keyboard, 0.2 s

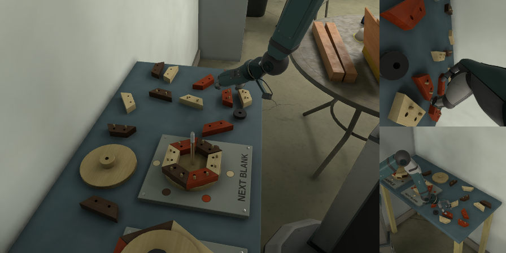R 130 573 853, 4 77 63, -100 0 6, 31, tips 15 15 124, 15 79 126, 6 44 74. Base. Camera 631, -1 66 75, 100 1 0

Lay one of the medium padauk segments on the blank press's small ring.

> f4
